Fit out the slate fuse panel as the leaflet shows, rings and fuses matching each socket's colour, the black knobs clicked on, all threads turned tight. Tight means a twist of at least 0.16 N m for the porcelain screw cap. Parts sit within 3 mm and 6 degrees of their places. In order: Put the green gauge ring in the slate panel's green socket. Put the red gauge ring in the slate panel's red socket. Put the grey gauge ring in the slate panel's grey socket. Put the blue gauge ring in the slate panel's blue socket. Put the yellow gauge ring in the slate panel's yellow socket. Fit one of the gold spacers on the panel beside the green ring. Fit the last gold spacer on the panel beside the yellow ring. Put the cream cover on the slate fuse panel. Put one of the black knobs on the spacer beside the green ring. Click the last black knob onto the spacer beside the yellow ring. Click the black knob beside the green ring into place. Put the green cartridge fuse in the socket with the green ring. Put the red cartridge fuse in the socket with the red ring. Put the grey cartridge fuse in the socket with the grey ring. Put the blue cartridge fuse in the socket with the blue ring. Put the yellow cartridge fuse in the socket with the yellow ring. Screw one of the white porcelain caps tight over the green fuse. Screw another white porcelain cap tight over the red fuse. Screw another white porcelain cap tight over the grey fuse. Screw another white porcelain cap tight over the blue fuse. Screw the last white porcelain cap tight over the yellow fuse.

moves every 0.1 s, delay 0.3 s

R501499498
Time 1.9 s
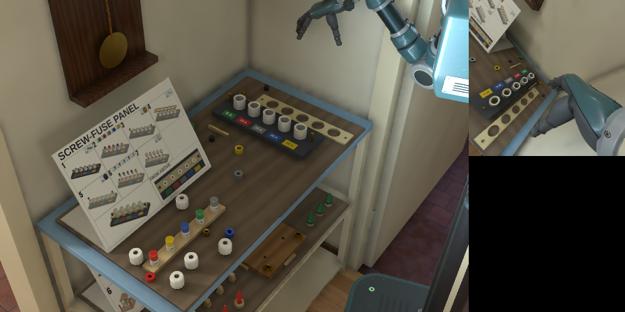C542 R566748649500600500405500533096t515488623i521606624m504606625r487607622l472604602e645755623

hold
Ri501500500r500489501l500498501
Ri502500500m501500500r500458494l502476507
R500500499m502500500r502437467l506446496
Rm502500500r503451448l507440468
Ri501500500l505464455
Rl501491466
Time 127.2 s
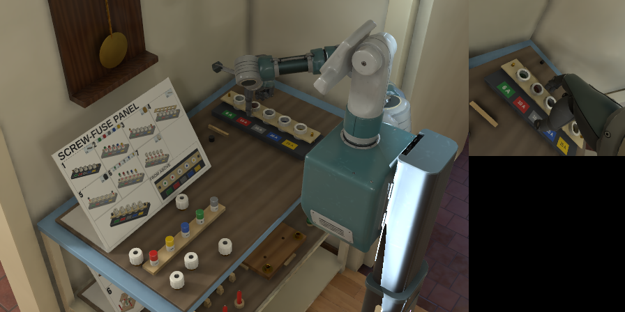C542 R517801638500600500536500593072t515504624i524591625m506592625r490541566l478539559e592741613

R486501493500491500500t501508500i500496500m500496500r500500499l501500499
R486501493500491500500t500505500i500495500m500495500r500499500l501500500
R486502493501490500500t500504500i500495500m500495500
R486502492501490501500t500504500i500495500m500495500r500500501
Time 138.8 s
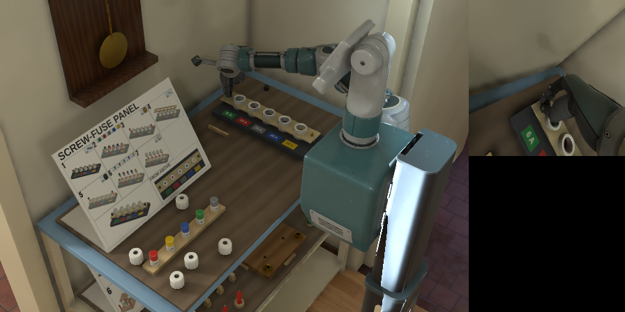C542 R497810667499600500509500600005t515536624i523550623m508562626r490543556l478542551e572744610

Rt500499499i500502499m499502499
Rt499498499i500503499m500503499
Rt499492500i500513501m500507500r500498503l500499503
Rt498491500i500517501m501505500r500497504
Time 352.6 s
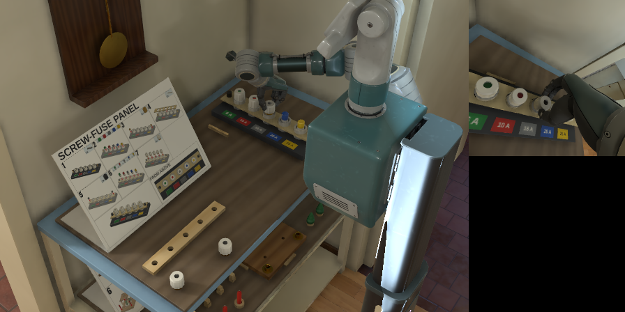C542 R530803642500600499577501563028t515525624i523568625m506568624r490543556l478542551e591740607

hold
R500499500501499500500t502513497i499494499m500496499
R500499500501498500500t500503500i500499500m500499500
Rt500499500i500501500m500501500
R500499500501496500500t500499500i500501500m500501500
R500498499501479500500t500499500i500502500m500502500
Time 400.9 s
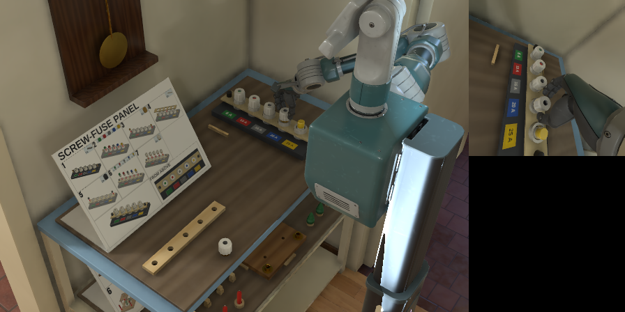C542 R542802632501600500441501581041t515518624i523574625m506575625r490540562l479539556e634720602

R500498499500470501500r500501501
R500498499500472501500
R499499499500473501500r500500501
R500500499500472500500
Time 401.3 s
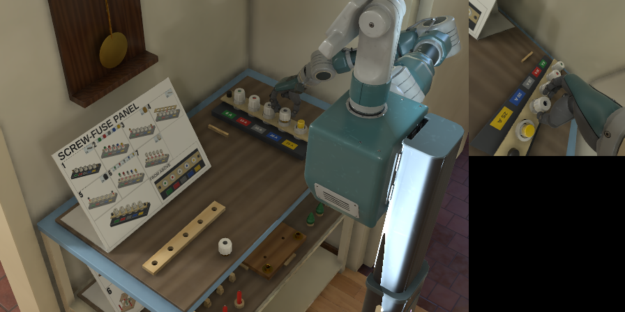C542 R543802633501600500411501545041t515519624i523574625m506575625r490540565l479539559e636717601

R500500498500468500500
R499499498500464500500e485509507
R499499498500462501500
R499499499500455501500
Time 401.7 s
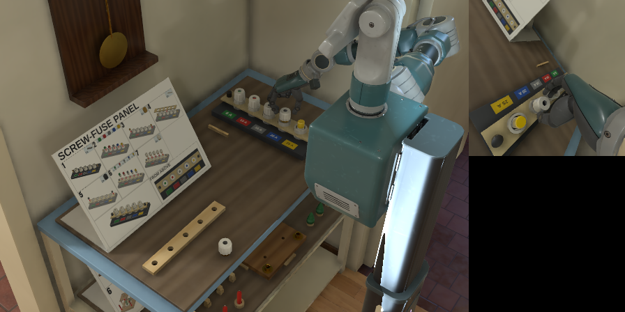C542 R543802633501600500400501508041t515519624i523574625m506575625r490540566l479539560e634719602

R500501498500447500500
R499501499500442500500
R499501499500441500500t500502500i500498500m500499500
R500501498500440500500t500507500i500495500m500493500e443515511
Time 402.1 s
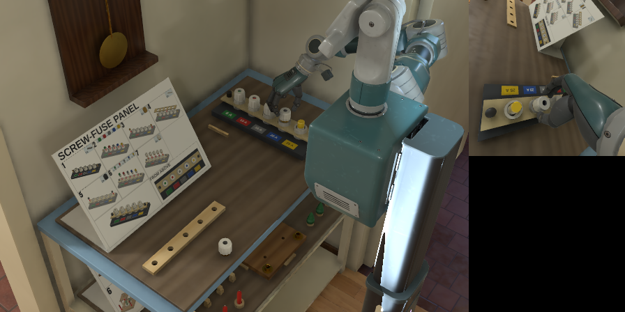C542 R543802633500600500412500453041t515519624i523574625m506575625r490540566l479539560e624725606

R500501499500441499500t500505500i500495500m500490500
R501500499501459499500t500504500i500495500m500495500
Rt500499500i500499500m501500500
R503500499501514499500t500506499i500496499m500499499r500500499l500500499
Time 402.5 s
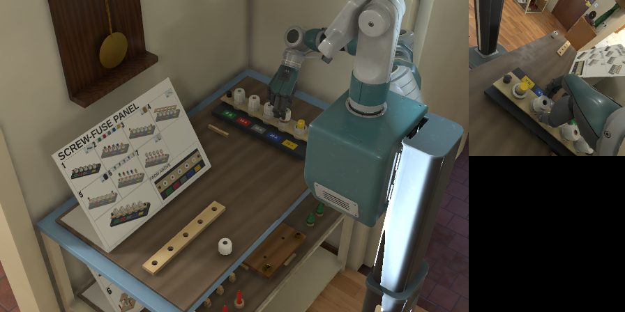C542 R542803633498600499474499403033t515523624i523571626m506571625r490540566l479539560e603731610

R502500499500540499500t501514496i499493498m500495498r500500497l500500498
R502499499500556499500t502520494i499490497m499492497l501500497e546491494
R501499498500560499500t504519495m500492497r500500497
R501498498500561500500i499490498m500491497r500500497l501500497
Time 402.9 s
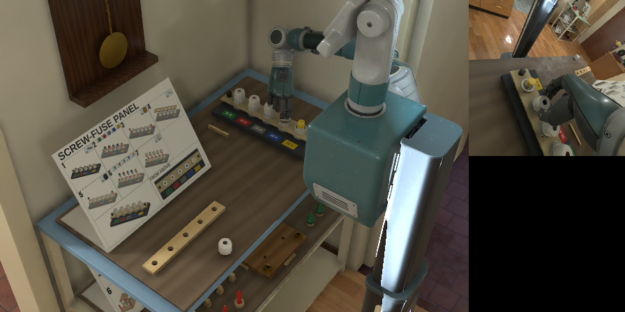C542 R542803633499600500476499403028t513525624i524569625m506568625r490540565l479539559e605732609

R501498497501560500500
R501498497501554500500t505519495r500500497l500500498
R500499497500545500500r499500497l500500498
R500499497500539501500
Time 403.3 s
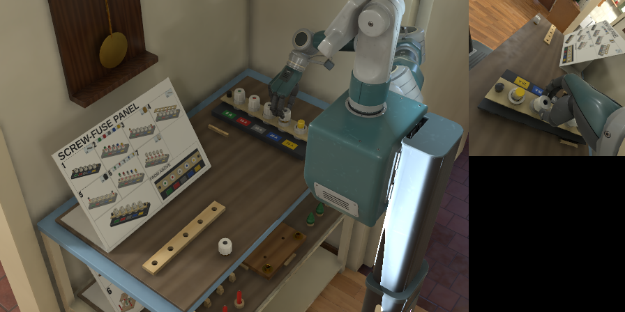C542 R542803633500600500413500451027t513526624i524568625m507567624r491540561l480539555e625725605

R500499497501535500500t506519495r500501498l500501498
R500499497501531500500
R500499497500528500500
R500499496500527501500r499501499l500501499
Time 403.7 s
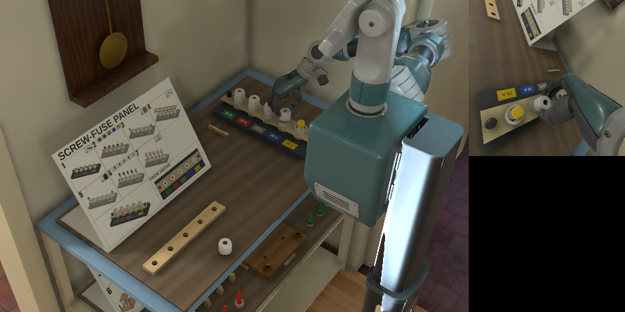C542 R543803633500600500400500500027t513526624i524568625m507567624r490540558l479539553e634719602

R499499496500528500500
R499499496501530500500
R499499496501532500500r500502499l500501499
R498499496501533500500
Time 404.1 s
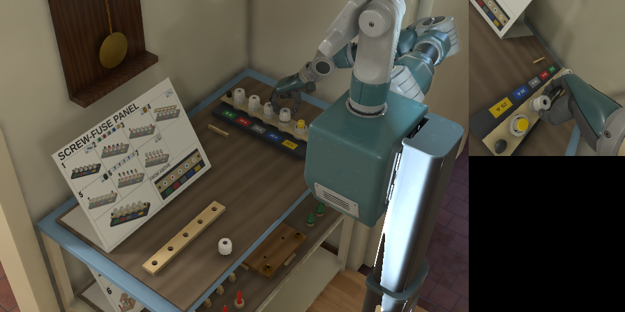C542 R543803633500600500410500543027t515526624i524569625m507567624r490541557l478541552e636717601

R498499497500538500500
R498499497500548501500
R498499497500556501500e471527509
R498499498501560500500
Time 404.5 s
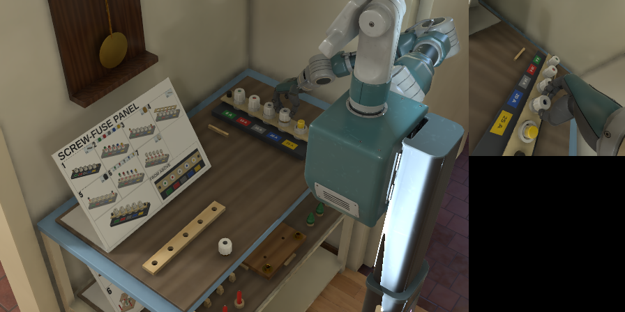C542 R543803633501600500433500574027t515526624i524568625m507567624r490543556l478542551e634720602

R498499498501560500500
R498499498501561500500e453531507
R498499499500550500500
R498498499500529499500
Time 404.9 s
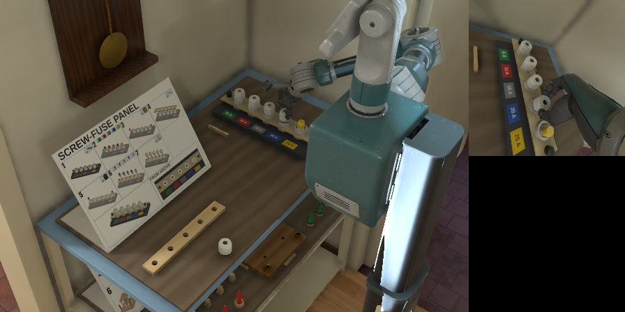C542 R543803633500600500502500600027t515526624i524568625m507566624r490543556l478542551e621732605

hold
hold
hold
hold
